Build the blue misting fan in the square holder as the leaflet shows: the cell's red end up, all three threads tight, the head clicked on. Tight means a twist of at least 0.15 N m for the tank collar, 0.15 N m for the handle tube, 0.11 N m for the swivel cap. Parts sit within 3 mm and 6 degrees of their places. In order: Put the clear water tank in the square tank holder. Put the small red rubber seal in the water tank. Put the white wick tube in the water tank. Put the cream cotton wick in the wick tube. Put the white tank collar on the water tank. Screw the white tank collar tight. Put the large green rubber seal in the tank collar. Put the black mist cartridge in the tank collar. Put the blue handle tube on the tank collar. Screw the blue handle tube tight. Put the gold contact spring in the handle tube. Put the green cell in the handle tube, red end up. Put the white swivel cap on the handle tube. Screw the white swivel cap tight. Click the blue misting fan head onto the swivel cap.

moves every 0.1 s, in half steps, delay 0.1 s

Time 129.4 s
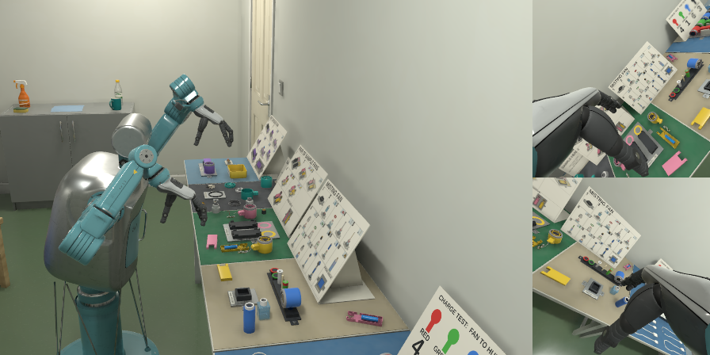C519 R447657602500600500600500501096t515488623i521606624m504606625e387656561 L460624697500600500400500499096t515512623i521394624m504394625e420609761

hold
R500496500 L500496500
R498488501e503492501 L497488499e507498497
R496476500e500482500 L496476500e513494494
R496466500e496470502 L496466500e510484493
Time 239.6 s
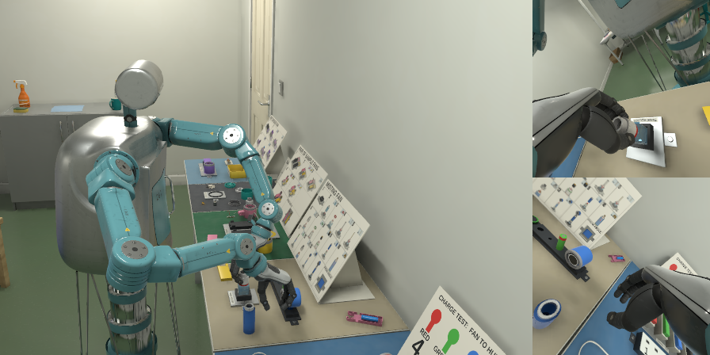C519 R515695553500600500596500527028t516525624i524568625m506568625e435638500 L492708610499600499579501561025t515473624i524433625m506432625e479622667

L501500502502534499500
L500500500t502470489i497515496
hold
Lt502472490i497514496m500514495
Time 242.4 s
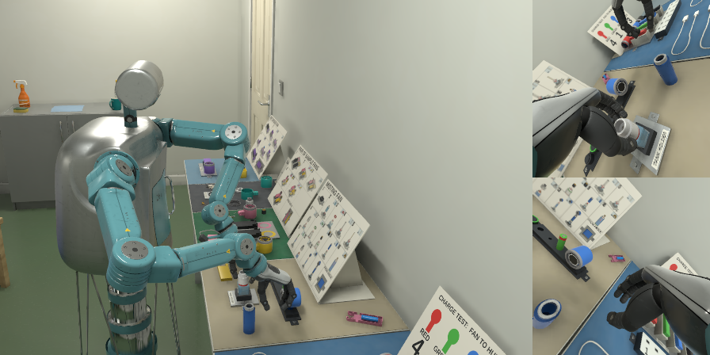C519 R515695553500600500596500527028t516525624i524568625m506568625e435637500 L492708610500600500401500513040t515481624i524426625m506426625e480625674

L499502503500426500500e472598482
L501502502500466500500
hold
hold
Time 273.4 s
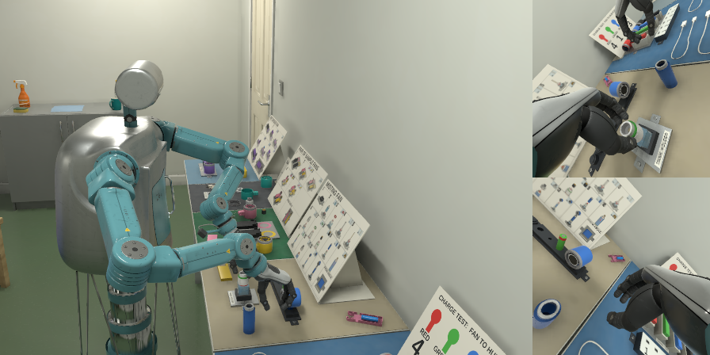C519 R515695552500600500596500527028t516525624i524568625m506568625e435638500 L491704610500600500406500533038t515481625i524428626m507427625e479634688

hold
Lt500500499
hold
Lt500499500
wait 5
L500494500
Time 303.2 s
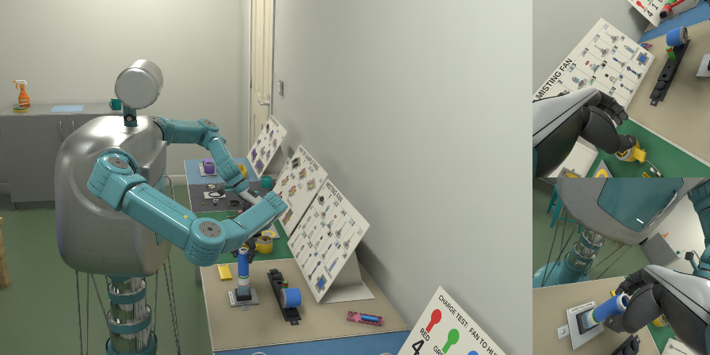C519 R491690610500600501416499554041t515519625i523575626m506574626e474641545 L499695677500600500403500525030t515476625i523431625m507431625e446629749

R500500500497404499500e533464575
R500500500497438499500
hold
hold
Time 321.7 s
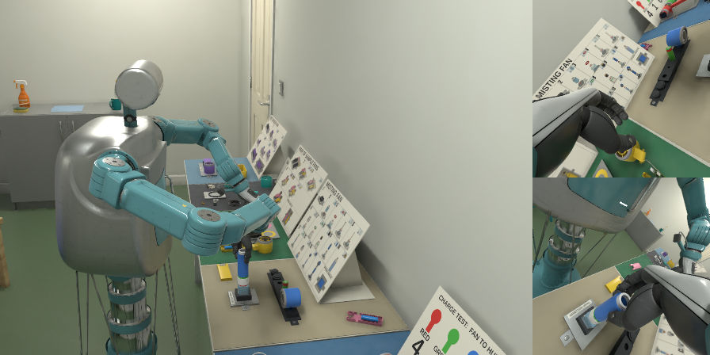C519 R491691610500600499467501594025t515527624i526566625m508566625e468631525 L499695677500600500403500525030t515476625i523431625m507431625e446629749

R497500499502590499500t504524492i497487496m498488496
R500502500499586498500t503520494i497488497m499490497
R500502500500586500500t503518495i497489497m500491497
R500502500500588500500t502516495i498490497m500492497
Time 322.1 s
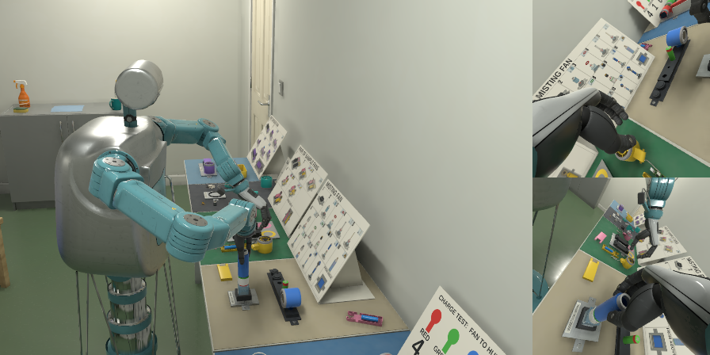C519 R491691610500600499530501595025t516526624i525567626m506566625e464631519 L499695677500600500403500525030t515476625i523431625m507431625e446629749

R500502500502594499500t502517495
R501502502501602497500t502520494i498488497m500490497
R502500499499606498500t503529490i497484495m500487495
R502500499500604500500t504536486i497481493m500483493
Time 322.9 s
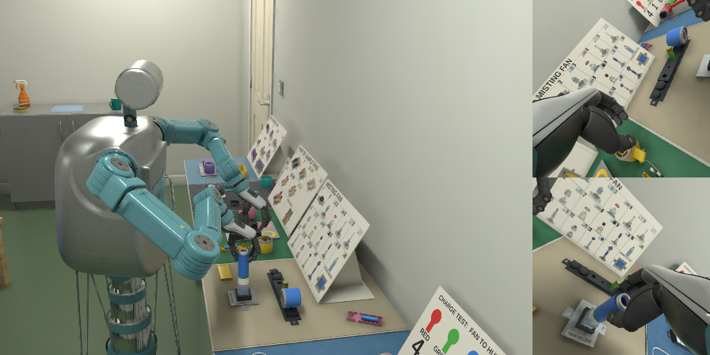C519 R491691610500600501600500490025t516526624i525566625m507566625e466652540 L499695677500600500403500525030t515476625i523431625m507431625e446629749

Rt503528491i497485496m499487495
Rt503525492i498486496m499489496
Rt502522494i498488497m499490497
Rt502516496i498491498m500493498
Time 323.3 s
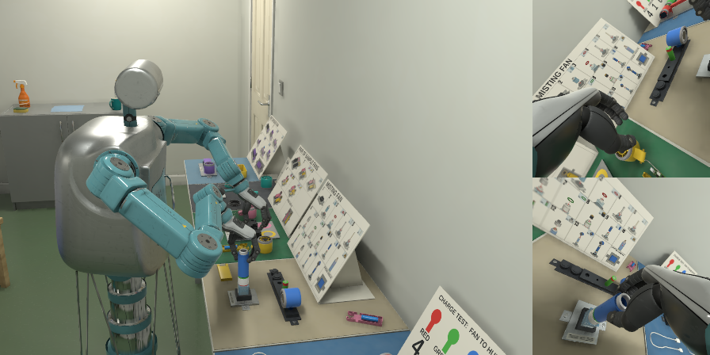C519 R491691610500600500599500487025t516526624i525566626m506566625e467652541 L499695677500600500403500525030t515476625i523431625m507431625e446629749

Rt501506499i499496499m500497499
R500500500500498500500t500500499i500501500m501500500
R500500500500494500500t500499500m500501500
R500500500500488500500t500499500i500502500m500502500
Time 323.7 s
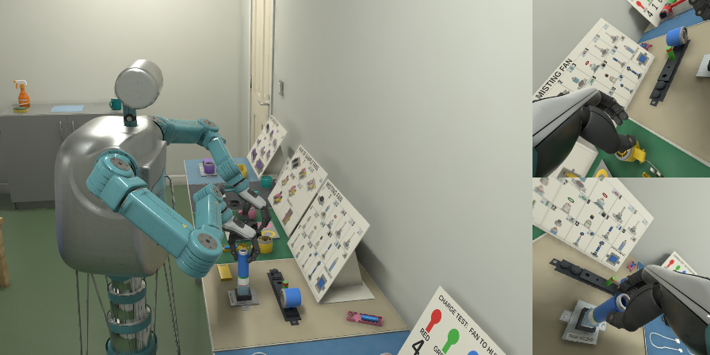C519 R491691610500600500599500488028t516524624i525568626m506566625e467652540 L499695677500600500403500525030t515476625i523431625m507431625e446629749

R500500500500470500500t500499500i500502500m500503500
R500500500500452500500t500496500i500505500m500505500
R502500499500428500500t500495500i500506500m500507500
R502500499499408503500t499496500m500505500e482450424
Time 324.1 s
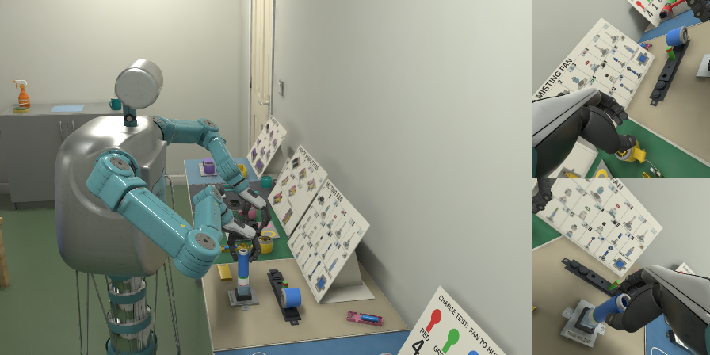C519 R491691610501600500600499508033t516522624i525570626m506569626e466649535 L499695677500600500403500525030t515476625i523431625m507431625e446629749

R499500498501398502500t499499500i499502500
R497500499501398502500
R500500500501402502500e498438463
R500500500501406502500
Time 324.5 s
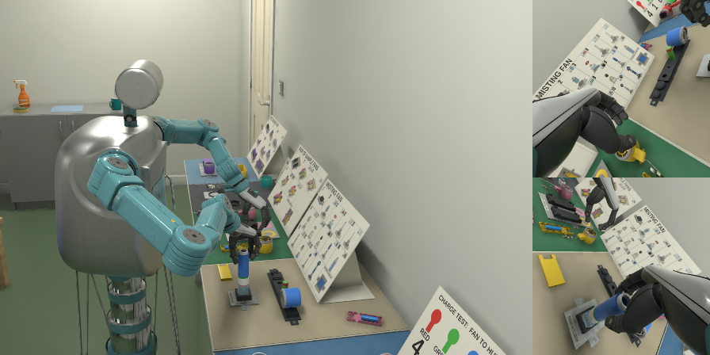C519 R491691610500600499565501576041t515519624i524574626m506574626e462636520 L499695677500600500403500525030t515476625i523431625m507431625e446629749

R502498499503412501500e520440500
R502498499503416501500
R503498501501416502500
R501498502501410502500
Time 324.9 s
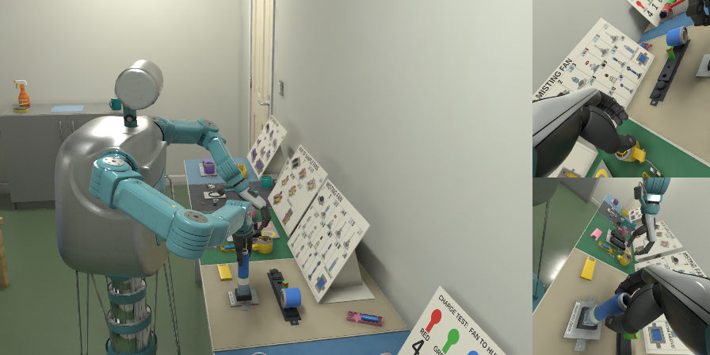C519 R491691610501600499515501599040t515519624i524574626m506574626e465627520 L499695677500600500403500525030t515476625i523431625m507431625e446629749

R501498502501404502500
R499500503501400502500
R498500501500396500500
R498500501500396500500
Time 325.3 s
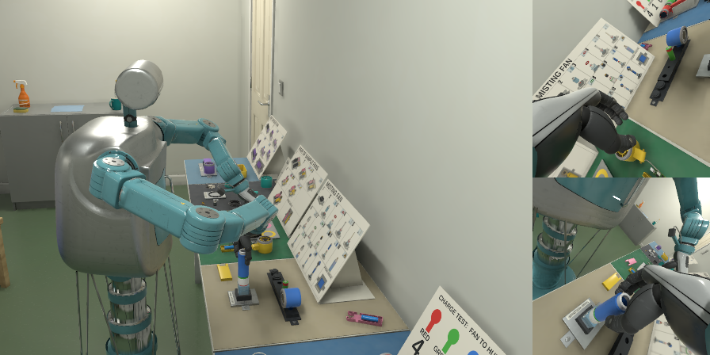C519 R491691610500600500442500582040t515519624i524574626m506574626e474631534 L499695677500600500403500525030t515476625i523431625m507431625e446629749

R500500500498396501500e534496592
R500500500498396501500e531486594
R500498500497404499500e525480586
R500500500497438499500
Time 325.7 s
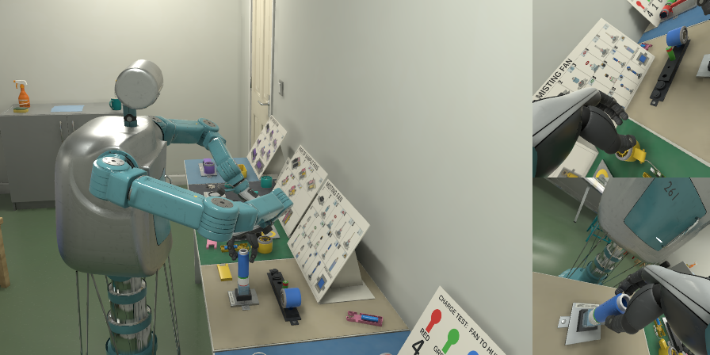C519 R491691610499600501402499521040t515519624i524574626m506574626e480629553 L499695677500600500403500525030t515476625i523431625m507431625e446629749

hold
R501502497499496498500
hold
R500500500
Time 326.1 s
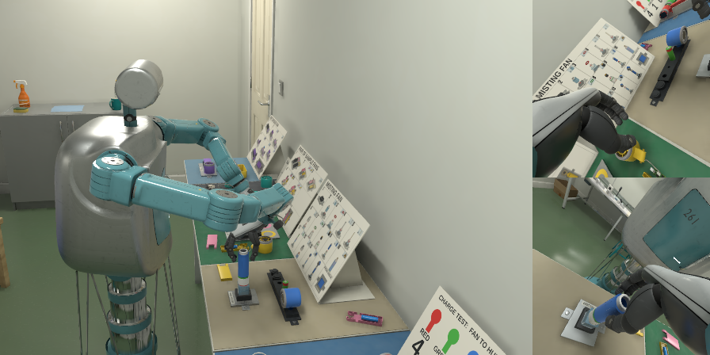C519 R491691610500600500400500502040t515519624i524574626m506574626e481628555 L499695677500600500403500525030t515476625i523431625m507431625e446629749

Rt500506500i500493500m500495500
hold
R500500500500504500500i500493499m500495500
R500500500500510500500t500505500i500495499m500494500
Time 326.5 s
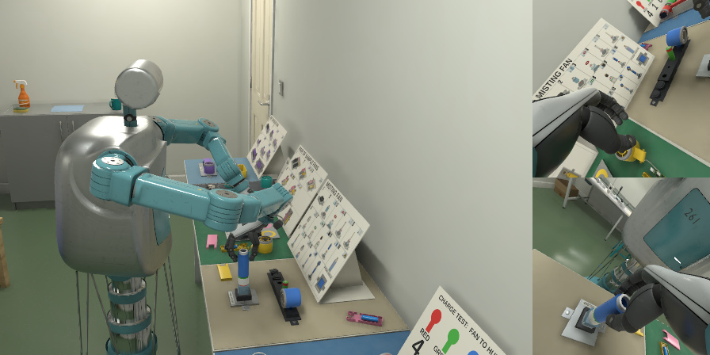C519 R491691610500600500400500502031t515523624i524569626m506570626e481628555 L499695677500600500403500525030t515476625i523431625m507431625e446629749

R500500500500522500500t500501500i500497500m500499500
R500500500500540500500t501514496i499492498m500494497e496496467
R500502500500564500500t503527491i498486496m500489495
R500502500500586500500t504530489i498484495m500487494
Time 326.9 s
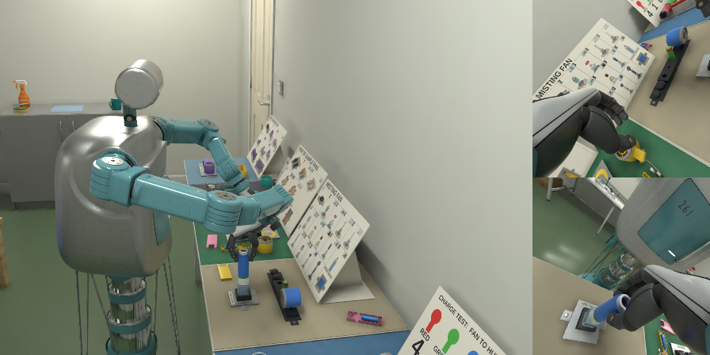C519 R491691610500600500403500524027t514525624i524566626m506567625e479628548 L499695677500600500403500525030t515476625i523431625m507431625e446629749

R499500498502598499500t505533487i497482494m499485494
R499500498502602499500t505536485i497480493m499483493e465496410
R502500499502602499500t506538483i496478492m499482492
R503502501502602499500t505536484i497479492m500483493
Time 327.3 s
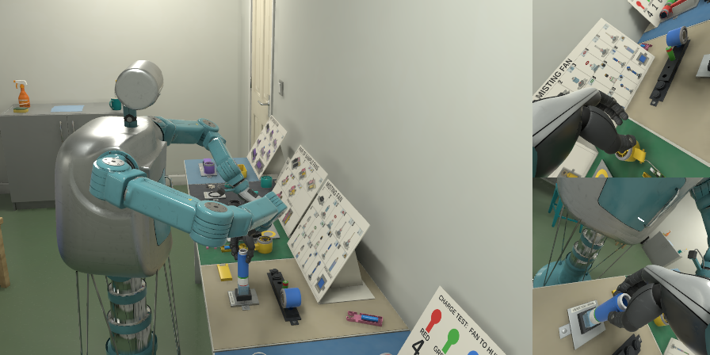C519 R491691610500600499442501581024t514527624i525566626m506567625e472628531 L499695677500600500403500525030t515476625i523431625m507431625e446629749

R500502500502598499500t505533487i496482494m500485494
R499502498500590500500t504529489i497483494m500487495
R500502500500582500500t504524492i497486496m500489496
R500502500500578500500t503521493i498488496m500491497
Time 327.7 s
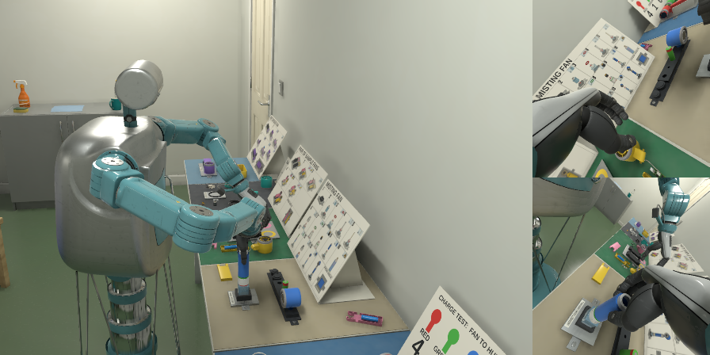C519 R491691610500600499506501600025t515527624i524566625m506567625e467625521 L499695677500600500403500525030t515476625i523431625m507431625e446629749

R500502500502580499500t503519494m500492497
R500502500502584499500t503517495i498489497m500493498
R502502499502594499500t503520494m500492497
R503500501500600500500t504526491i497485496m500489496
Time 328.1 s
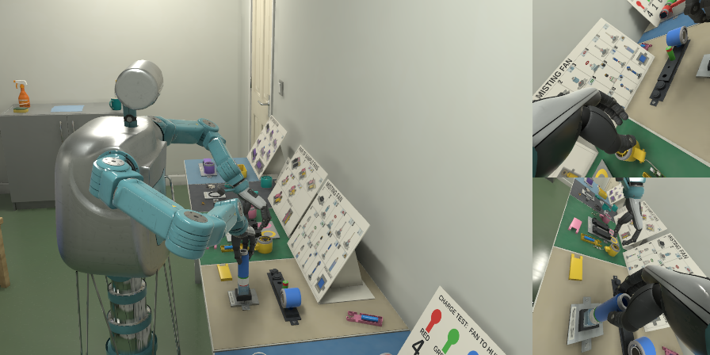C519 R491691610500600500560500580025t515526624i524566625m506567625e464632520 L499695677500600500403500525030t515476625i523431625m507431625e446629749

R503500501499604498500t504531488i497482494m499486494
R502500499499606498500t505533487i497481493m499485494
R502500499499606498500e526554589
R500500500499588498500m500486494
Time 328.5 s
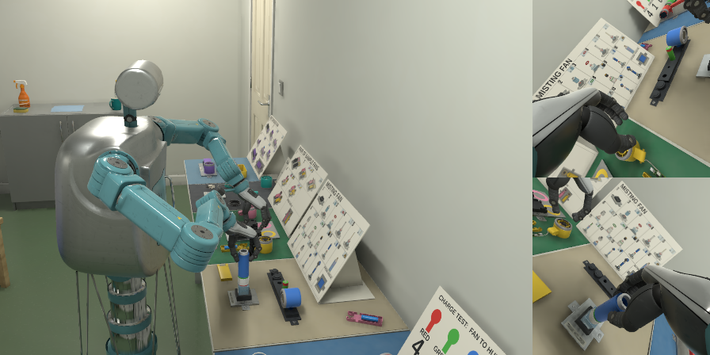C519 R491691610500600501598500518024t515527624i525566625m506567625e468645534 L499695677500600500403500525030t515476625i523431625m507431625e446629749

R500500500497550499500t504531488i496483494m500487495
Rt504529489i497484494m500488495
Rt504524492i497487496m500491497
Rt503517495i498490497m500494498
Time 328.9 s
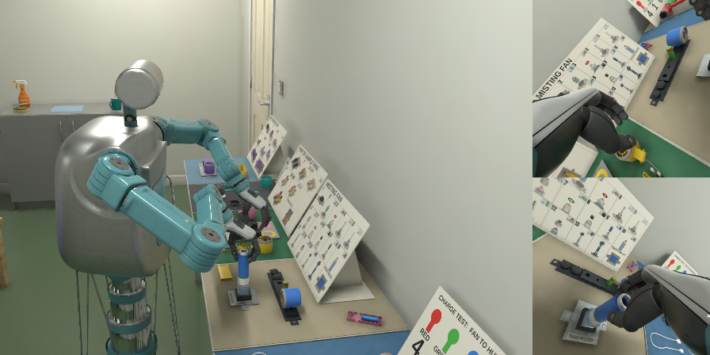C519 R491691610500600500599500487025t515527624i524566625m506567625e469648540 L499695677500600500403500525030t515476625i523431625m507431625e446629749

hold
Rt502513497i499492498m500495498
Rt500504499i500497499m500498499
Rt499500500i501500500m500501500
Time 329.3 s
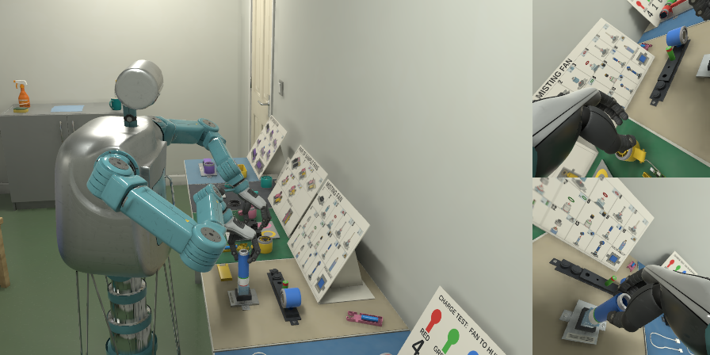C519 R491691610500600500599500487026t516526624i524566625m506567625e469648540 L499695677500600500403500525030t515476625i523431625m507431625e446629749

R500498500500494500500t500499500i500501500
R500498500500486500500t500499500i500502500m500502500
R500500500500468500500t500498500i499502500m500502500
R500500500500448500500t500495500i499506500m500506500e491470451
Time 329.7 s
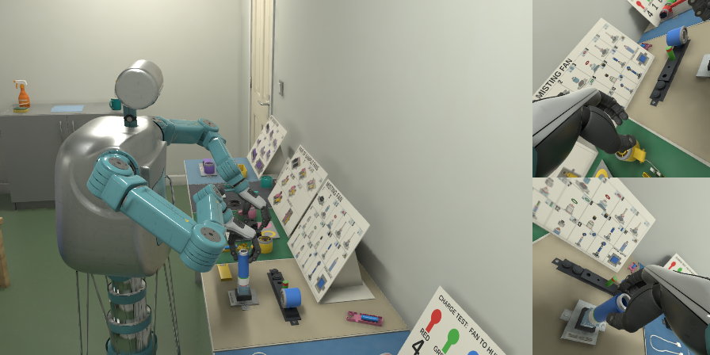C519 R491691610500600500600500494030t516524624i525568626m506569625e469646537 L499695677500600500403500525030t515476625i523431625m507431625e446629749

R500500500500426500500t500494500m500506500
R500500500501408502500t500496500m500504500
R500502500501398502500t500499500e478444429
R500500500501398502500m501500500
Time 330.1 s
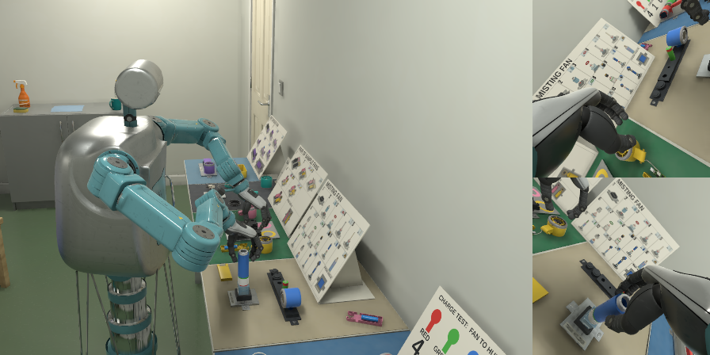C519 R491691610500600499587500549041t515519624i524574626m506575625e465637523 L499695677500600500403500525030t515476625i523431625m507431625e446629749

R500500500501404502500
R500498500503412501500e507436488
R500498500503418501500
R502498499501424502500
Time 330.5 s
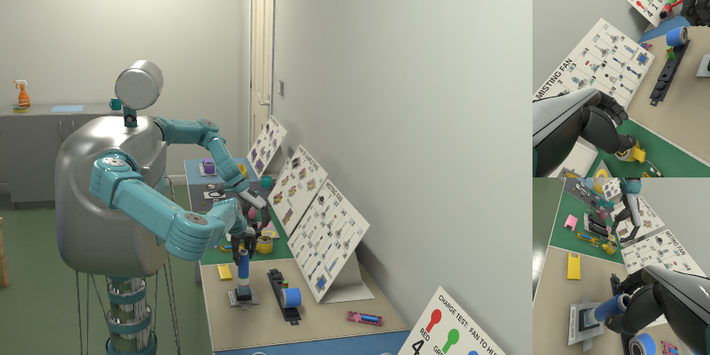C519 R491691610500600499538500593040t515519624i524574626m507575625e466624520 L499695677500600500403500525030t515476625i523431625m507431625e446629749

R502500499501426502500
R503500501500420500500e518518529
R500500500500408500500
R498500501501400502500
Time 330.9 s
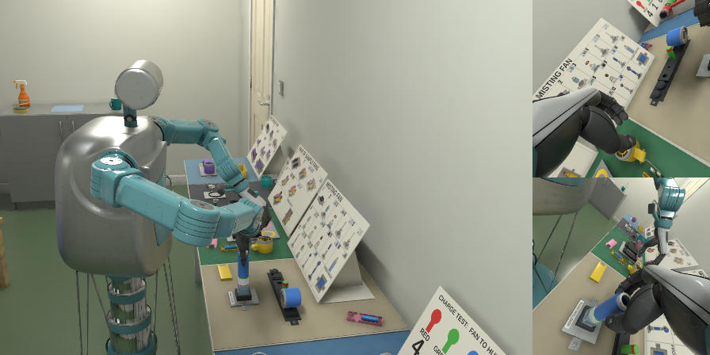C519 R491691610501600499482501598040t515519624i524574626m507575625e470626526 L499695677500600500403500525030t515476625i523431625m507431625e446629749

R499498503501398502500
R499500503500398500500e536508582
R498500501500396500500
R499500498498396501500
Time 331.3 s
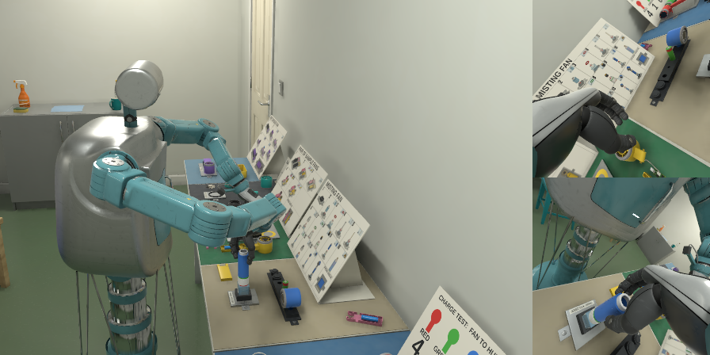C519 R491691610500600501421499561040t515519624i524574626m507575625e477628542 L499695677500600500403500525030t515476625i523431625m507431625e446629749

R500500500497396499500e525490592
R502500499497422499500
R502500499497462499500
hold
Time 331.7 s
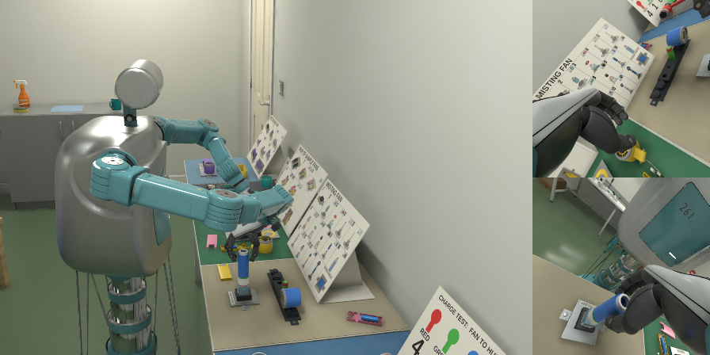C519 R491691610499600501400499503040t515519624i524574626m507575625e481627555 L499695678500600500403500525030t515476625i523431625m507431625e446629749

hold
R500500500
Rt500503500i500496500m500497500
Rt500509500i500494499m500492500
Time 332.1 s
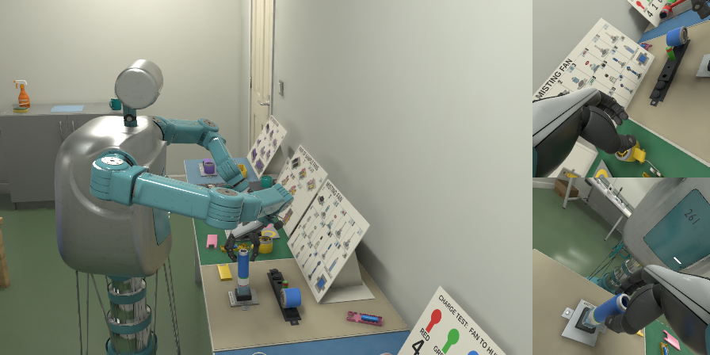C519 R491691610499600500400499502040t515519624i524574626m507574625e481627556 L499695677500600500403500525030t515476625i523431625m507431625e446629749

R500500500500502500500t500510500i500494500m500490500
R500500500500508500500t500504500i500495500m500495500
R500500500500516500500t500498500i500496500m500501500
R499502498500534500500t500509498i499496499m499495498
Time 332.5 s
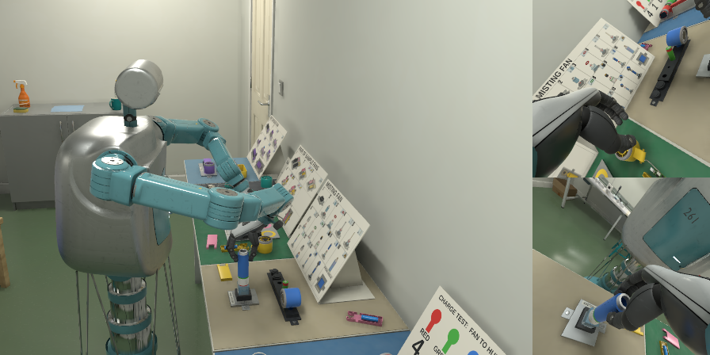C519 R491691610500600500400500506029t515524625i524568626m507568626e481627554 L499695677500600500403500525030t515476625i523431625m507431625e446629749

R500502500500554500500t502527491i498490496m499487495
R500502500500580500500t504534488i498487496m499484494e483500431
R500502500500598500500t504531489
R499500498502608499500t504532488i498485496m500484494
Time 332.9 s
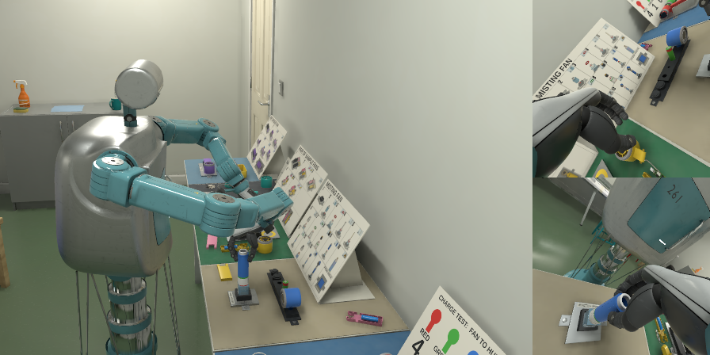C519 R491691610500600500409500541025t515527624i524567625m506567625e479628546 L499695677500600500403500525030t515476625i523431625m507431625e446629749

R500502500502610499500t505535485i498482494m499482492e460492409
R500502500502606499500t505539482i497480493m499480491
R502502499499600498500i497481493
R502502499500592500500t505537484m500481492
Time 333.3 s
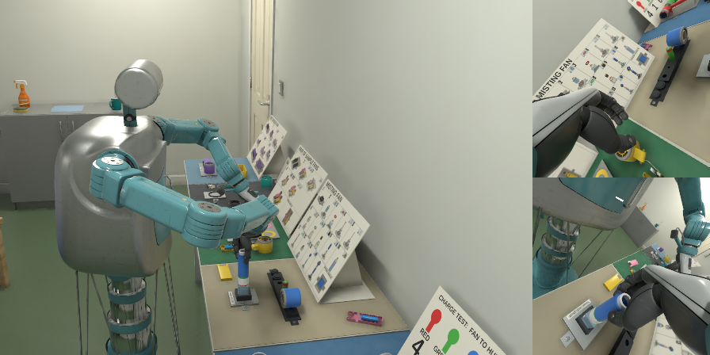C519 R491691610500600500472501596024t515528624i524567625m505567625e469625525 L499695677500600500403500525030t515476625i523431625m507431625e446629749

R500502500502584499500t505535485i497482494
R498502501502572499500t504533486i497484495m500483493e477520473
R498502501502544499500t504532487i498485495m500484493
Rt504531488m500485494
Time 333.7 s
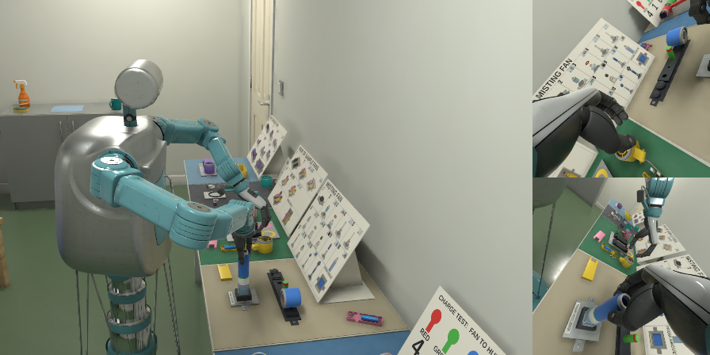C519 R491691610500600500527500596025t515527624i524567625m506567625e465626520 L499695677500600500403500525030t515476625i523431625m507431625e446629749

R502502499500504500500t504530489i498486496
Rt503522493i498490497m500489496
hold
Rt502521493i498491497
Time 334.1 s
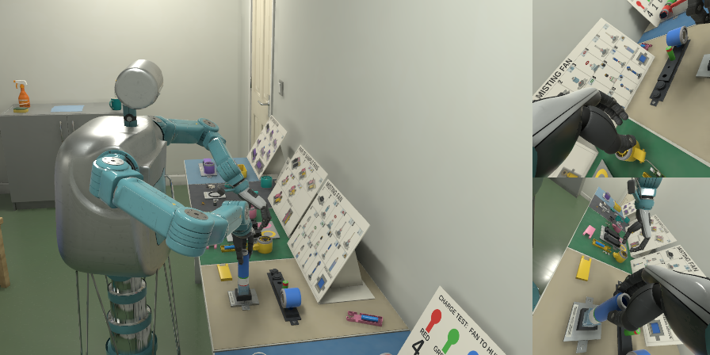C519 R491691610500600500531500595025t515527624i524567625m506567625e465627519 L499695677500600500403500525030t515476625i523431625m507431625e446629749

Rt502519494i498491498m500490497
R501502502500510500500t502525492i498488497m499488496
R501502502500522500500t503527490i498487496m499487495
R500502500500526500500t504533487i497483495m499483493
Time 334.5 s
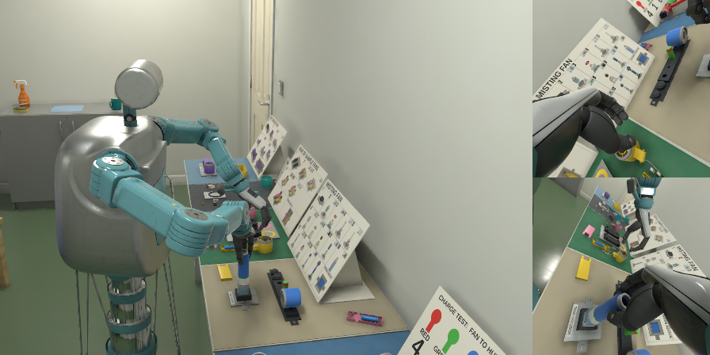C519 R491691610500600500535500594025t515527624i524567625m506567625e465628519 L499695677500600500403500525030t515476625i523431625m507431625e446629749

R502502499500528500500t504537484i497482494m500481492
R502502499500528500500t505539482i497480493m500480491
R500502500500528500500i498481493m500481491
R500502500500528500500t504537484i498482494m499482492
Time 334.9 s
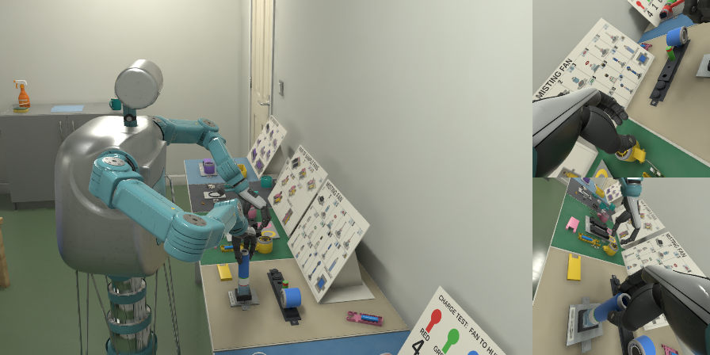C519 R491691610500600500553500585024t515527624i524567625m506567625e464631519 L499695677500600500403500525030t515476625i523431625m507431625e446629749

R500502500500528500500t504535485i497483494
R500502500500528500500t503532487i497485495m499484493
R500502500500528500500t503529489i497486496m500485494
R500500500500528500500t503528490i498487496m500486495
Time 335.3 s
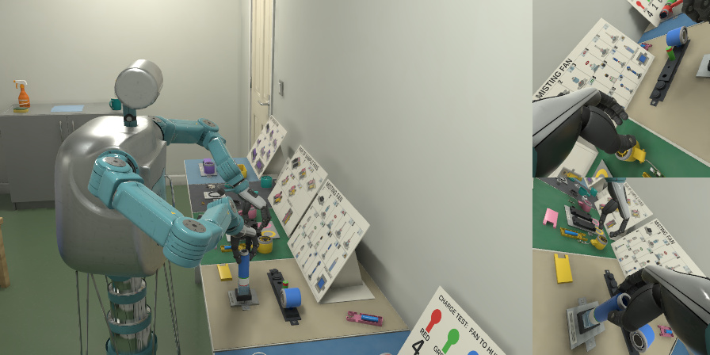C519 R491691610500600500569500573024t515527624i524567625m505567625e463635520 L499695677500600500403500525030t515476625i523431625m507431625e446629749

R500502500500528500500t503527490
R500502500499528498500t503525491i498488496m500487495
R500502500499528498500t504524492
R500502500500528500500t504525491e510510517
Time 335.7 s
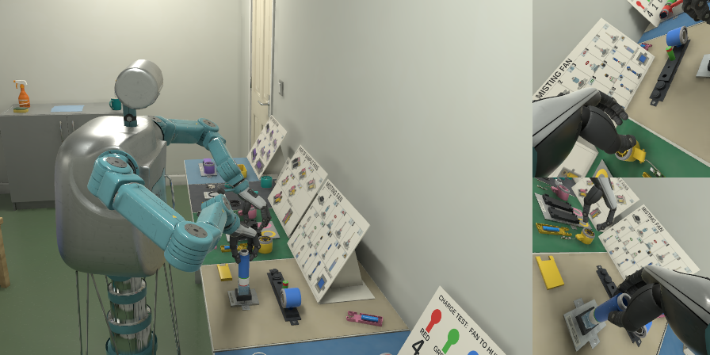C519 R491691610501600500582499557025t514527624i524567625m506567625e464638523 L499695677500600500403500525030t515476625i523431625m507431625e446629749

R500502500500528500500t505528490i498487496m500486494
R502500499498528501500t505529490m500485494
R500500500498528501500t506531488i497486495m499484493
R500500500500522500500t507531488
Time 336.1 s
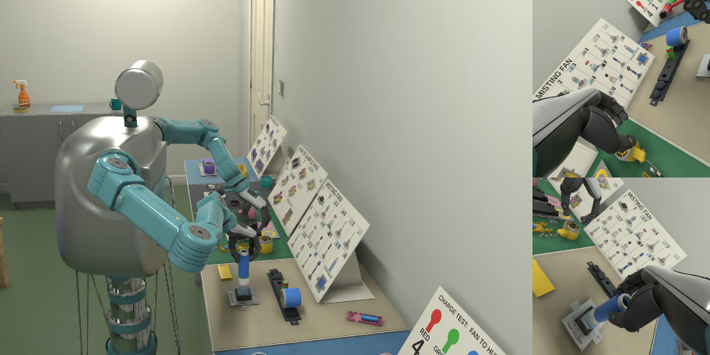C519 R491691610500600500592500540025t512527624i525566625m507567625e466641527 L499695677500600500403500525030t515476625i523431625m507431625e446629749

R500500500500514500500
R502500499500512500500t509532488m500483493
R502500499500512500500t510532488i498485496
R500500500500510500500
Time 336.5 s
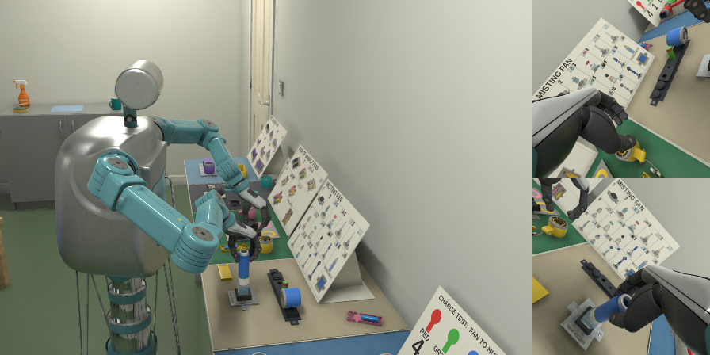C519 R491691610500600500595500530025t511527624i524566625m506567625e466642529 L499695677500600500403500525030t515476625i523431625m507431625e446629749

R500500500500498500500
hold
Rt511533487i497486495
hold
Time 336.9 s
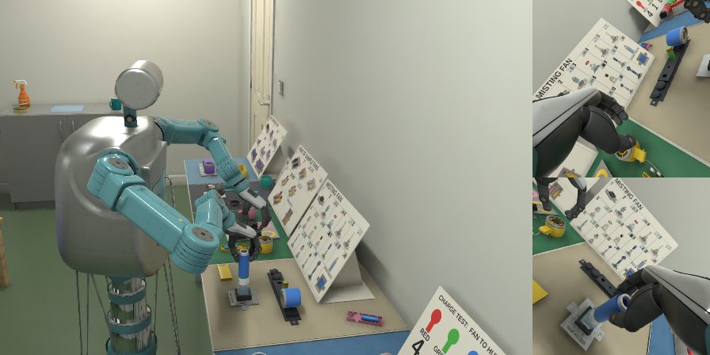C519 R491691610500600500595500531025t512527624i525566625m507567625e466642529 L499695677500600500403500525030t515476625i523431625m507431625e446629749

hold
Rt511531488
Li501499501
Lt500505501i500492502m499506497
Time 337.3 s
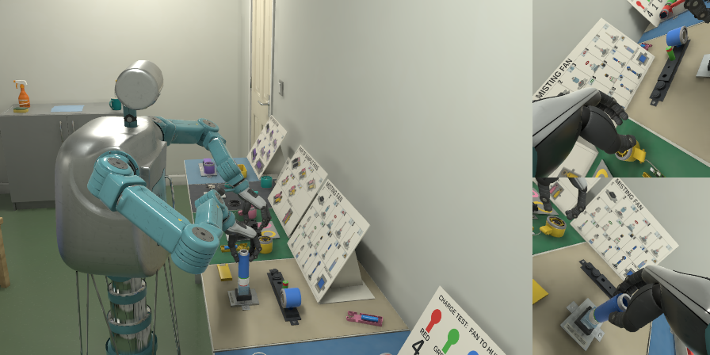C519 R491691610500600500595500531025t513527624i525566625m507567625e466642529 L499695677500600500403500525030t515476625i524431625m507431625e446629749

Lt499517502i497480503m498520483
Lt500529500i495472500m499525465
Lt500531498i495472497m501519456
Li494482495m501506470
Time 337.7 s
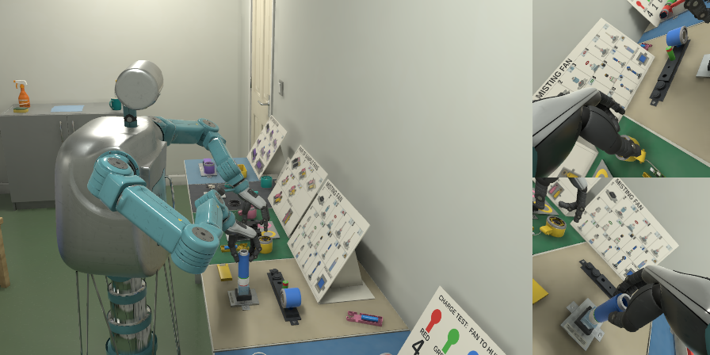C519 R491691610500600500595500531025t513527624i525566625m507567625e466642529 L499695677500600500403500525056t515501626i520403627m505456592e446629749

Rt511531488m499484493 Lt500511497m501501486
Li497497499m500500494
hold
Rt511530489i496487496m498485494 Lt500501500
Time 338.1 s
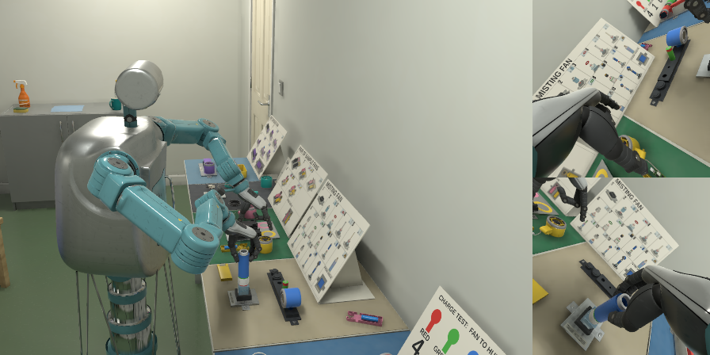C519 R491691610500600500595500531025t514527624i525566625m507567625e466642529 L499695677500600500403500525071t515512623i516394623m506457576e446629749

Rt511529489
Rt511528490i497487496m499486494 Lm500500499
Ri498487496
hold
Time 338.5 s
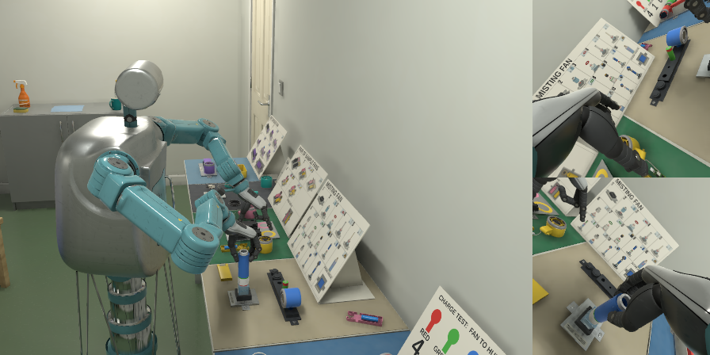C519 R491691610500600500595500531025t515526624i524566625m507567625e466642528 L499695677500600500403500525072t515512623i515394624m506457574e446629749

Rt508522493i498490497m499490496 L499498503t500492502i500503501
Rt502508498i499497499m499496499 L497490508500498500500t500487502i500508502
Rt500499500i500501500m500501500 L491482519500494500500t500484501i500511501
Ri500501500m500501500 L479484545500486500500t500488500i500512501
R500498500t501498500i500502500m500502500 L468492573500480500500t500491500i500512500
